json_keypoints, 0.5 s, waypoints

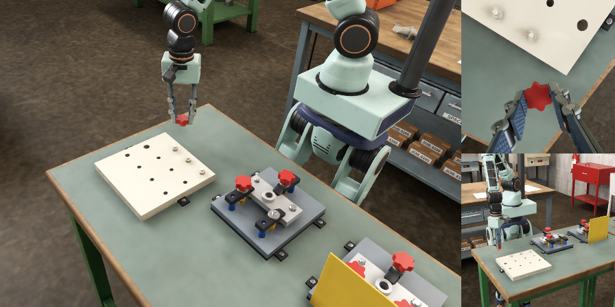R 388 -269 942, 0 -1 -100, 72 -69 0, 34. Base. Camera 907 434 1543, -55 -53 -65, -73 68 7
{"arm": {"points": [388.1, -268.7, 1061.6, 368.7, -250.5, 941.5, 407.7, -288.0, 941.7]}, "base": [0.0, 0.0, 0.000]}

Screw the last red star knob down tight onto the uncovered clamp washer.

{"arm": {"points": [405.0, -163.2, 1093.8, 394.6, -164.7, 973.9, 414.5, -162.7, 973.8]}, "base": [0.2, -0.1, 0.000]}
